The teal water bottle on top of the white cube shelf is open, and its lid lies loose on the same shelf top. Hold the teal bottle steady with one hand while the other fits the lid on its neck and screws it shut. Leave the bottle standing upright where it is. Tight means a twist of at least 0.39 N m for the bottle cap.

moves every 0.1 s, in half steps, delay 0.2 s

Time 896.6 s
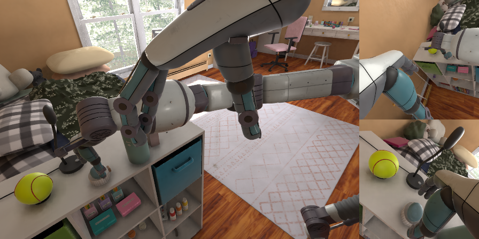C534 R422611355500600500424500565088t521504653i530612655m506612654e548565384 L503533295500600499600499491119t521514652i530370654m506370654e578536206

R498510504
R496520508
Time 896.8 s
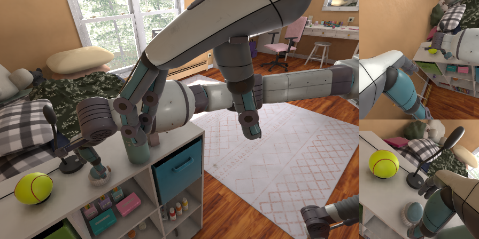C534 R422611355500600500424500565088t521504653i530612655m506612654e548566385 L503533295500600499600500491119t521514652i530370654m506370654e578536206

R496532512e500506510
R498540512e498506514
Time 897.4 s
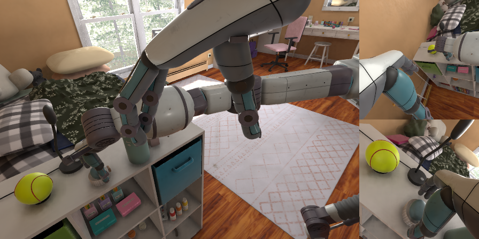C534 R421620357500600500424500565088t521504653i530612655m506612654e548568386 L503533295500600499600500491119t521514652i530370654m506370654e579536206

R500510500t500511500i500490500m500490500
Rt500511500i500489500m500489500
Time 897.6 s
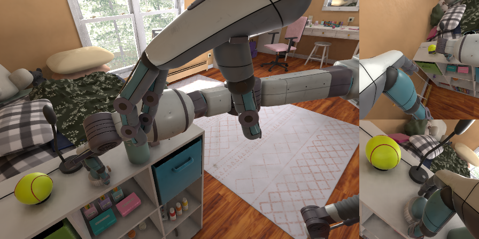C534 R421623357500600500424500565080t521508653i530609655m506609654e548569386 L503533295500600499600500491119t521514652i530370654m506370654e578536206

Rt500510500i500489500m500489500
R500498500t500498500i500499500m500498500
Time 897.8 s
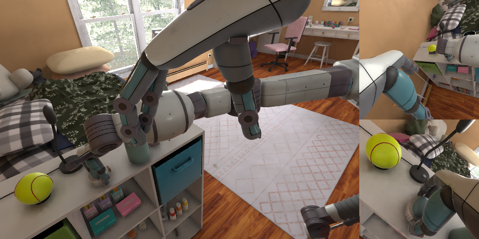C534 R421624357500600500424500565067t521515653i530603655m506603655e549570386 L503533295500600499600500491119t521514652i530370654m506370654e578536206

Rt501511499i500494499m500499499
R500498500500498500500t502525496i500486498m500496498
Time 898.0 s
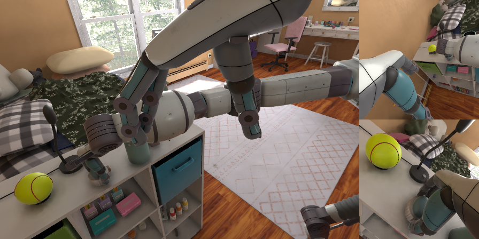C534 R421624357500600500424500565063t521516653i530600655m506598655e549570386 L503533295500600499600500491119t521514652i530370654m506370654e578536206

R500488502500494500500t502534494i500480497m500492498
R500476502500490498500i499479497m500491498
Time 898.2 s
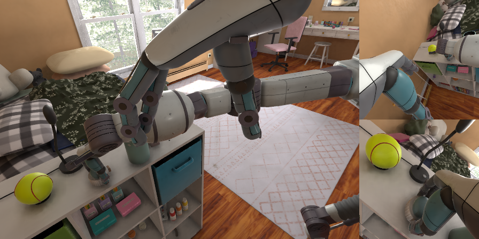C534 R421624357500600500424500565063t521516653i530600654m506599654e548570386 L503533295500600499600500491119t521514652i530370654m506370654e578536206

R500456502500480498500t503533493i499476496m500488498
R502436498500468500500e497462566 L500500502
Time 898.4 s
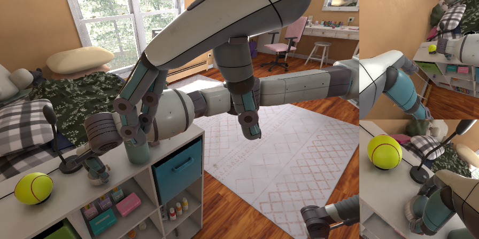C534 R421623358500600500422500563060t521518653i530600654m506599654e548570388 L503533295500600499600500491119t521514652i530370654m506370654e578536206

R504420504498456500500e497454584 L494504508504502498500
R506408504498448500500t503533493 L484512516508504494500
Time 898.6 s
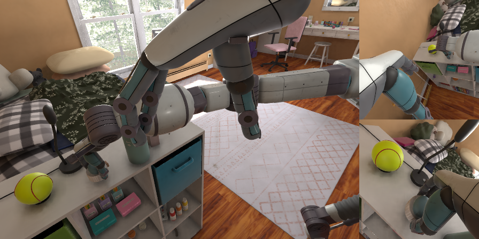C534 R421617357501600501417500556060t521518653i530600654m505598654e548568391 L503533295500600499600500491119t521514652i530370654m506370654e578536206

R510404504498446500500 L468526528514506490500
R514402506498446498500 L451538539522510486500
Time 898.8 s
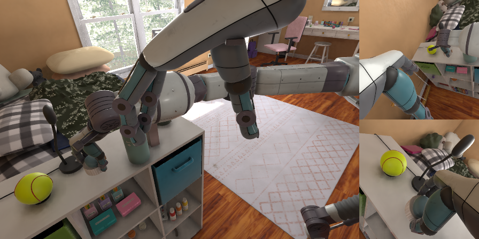C534 R422609358500600501409500541060t521518653i530600654m505598654e548563400 L503534296501600501599499490119t521514652i530370654m506370654e578536206

R516402508498446498500 L437550551530512484500
R518400508496446498500e509460546 L427558559536514483500e462546525
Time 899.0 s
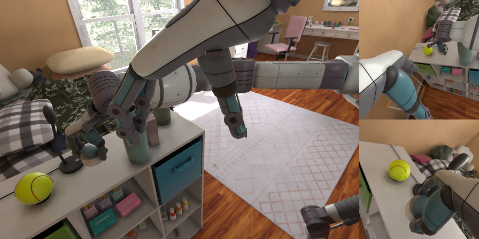C534 R423598358500600501402500522060t521518653i530600654m505598654e548560408 L499537300506600507599495487119t521514652i530370654m506370654e576538208

R522402510496446500500 L425562565540514481500e462550531
R526402514498446500500 L425562567540514481500e459554537
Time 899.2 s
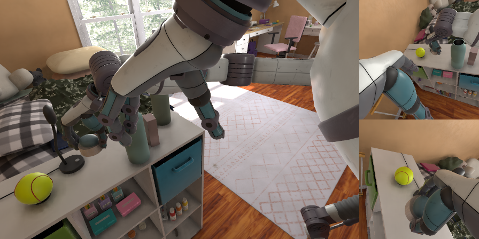C534 R425588359500600501400500502060t521518653i530600654m505598654e549556413 L492542306513598518598491481119t521514652i530370654m506370654e572542210

R532412518498446498500 L425566567540512483500
R534418521498444498500 L423568567542510483500
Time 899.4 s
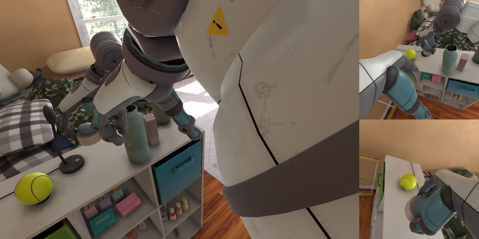C534 R427577360500600501402500482060t521518653i530600654m505598654e550552418 L484549314522593531596486474119t521514652i530370654m506370654e568547214

R538440529498444498500 L423572567542510485500
R539452535498444498500 L423570569544510487500
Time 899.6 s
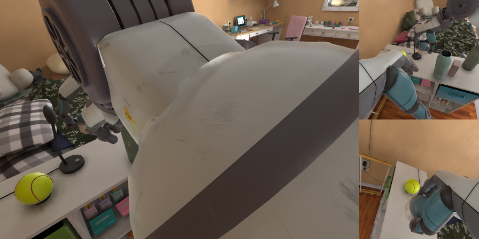C534 R431568362500600501407500463060t521518653i530600654m505598654e551548421 L477555321529586542593484467119t521514652i530370654m506370654e563553219

R541470545500444498500 L427572569544508487500
R543486551500444498500 L429572569544504487500e465578567
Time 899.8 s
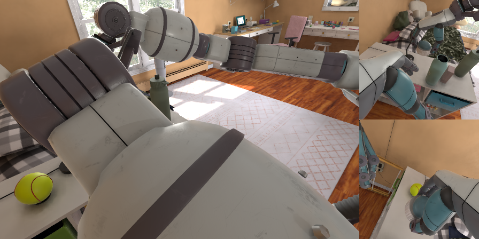C534 R435562365500600500417500444060t521518653i530600654m505598654e552547424 L469562329536577553591484461119t521514652i530370654m506370654e558561225

R547502553498446498500 L431572571544502487500
R547512555498446498500 L433574571544502487500
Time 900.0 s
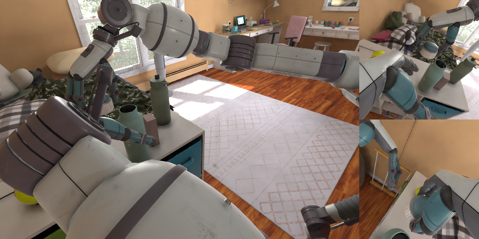C534 R439559370499600501430500428060t521518653i530600654m505598654e553546427 L462569337542565563589486456119t521514652i530370654m506370654e554570232

R541514553498452498500 L437572575544502489500
R535518543500462496500e504504516 L443574575544500489500
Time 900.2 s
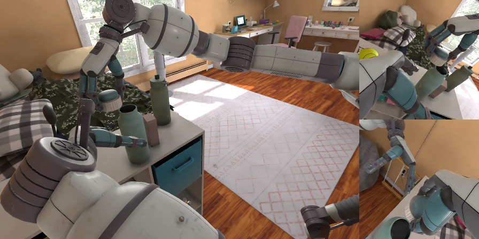C534 R445560375499600500446500416060t521518653i530600654m505598654e553549431 L454576344546552572587489452119t521514652i530370654m506370654e550578240

R526514528500474496500 L457566567538498491500
R516506516500484498500 L469554558532498492500
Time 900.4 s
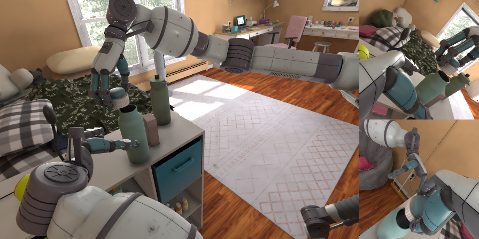C534 R449561381499600500461499408060t521518653i530600654m505598654e554551434 L448583353549538578586493450119t521514652i530370654m506370654e547586251

R508504506500492498500 L481536540522500494500
R504500502 L492524526514500496500
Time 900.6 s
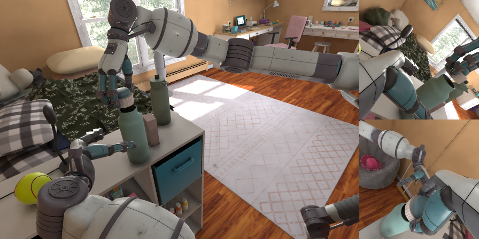C534 R451562383499600500468499405060t521518653i530600654m505598654e555551436 L444589360550526583586497449119t521514652i530370654m506370654e545593262

L496508512
hold
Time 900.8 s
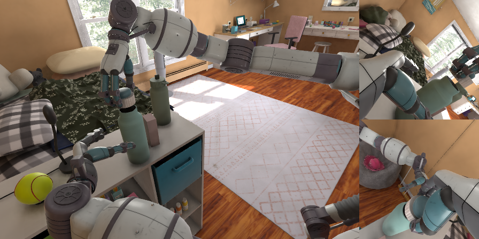C534 R451563384499600500471499404060t521518653i530600654m505598654e555552436 L442592363550519584586499449119t521514652i530370654m506370654e545597270

L500498500
R500500500
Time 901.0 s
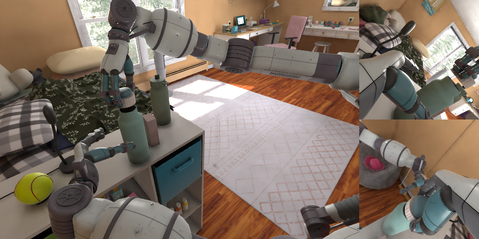C534 R452563384500600500471500404060t521518653i530600654m505598654e555551436 L441593364550517585586500449119t521514652i530370654m506370654e544598272

L502500502
L506500508
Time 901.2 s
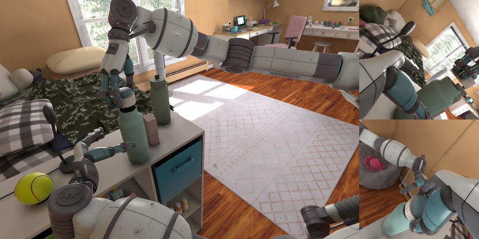C534 R452563384500600500471500404060t521518653i530600654m505598654e555551436 L442593364550517585586500449119t521514652i530370654m506370654e544598272

L512504518
L522508532e506516490
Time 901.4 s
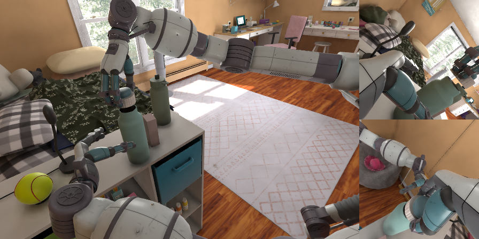C534 R452563384500600500470500404060t521518653i530600654m505598654e555551435 L442593365550517585586500449119t521514652i530370654m506370654e545598272

R502500498 L531510544e510522488
L533512549e512526490
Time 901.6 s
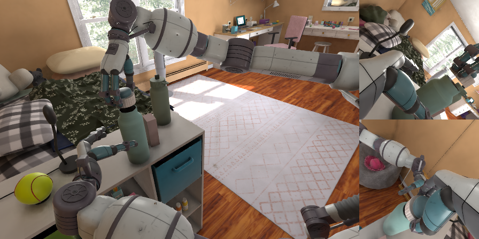C534 R452563384500600500471500404060t521518653i530600654m505598654e555551435 L443593367550517585586500449119t521514652i530370654m506370654e545599272

L531510548e510524496
L529512544e508522498
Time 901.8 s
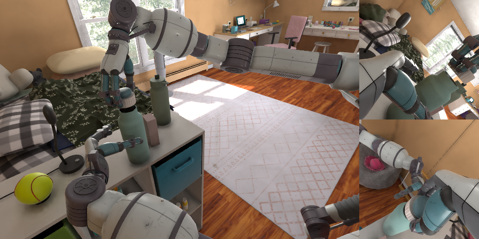C534 R452563384500600500471500404060t521518653i530600654m505598654e555551436 L447594372550517585586500449119t521514652i530370654m506370654e546601270

L527508542e506518502
L523506538e506516504
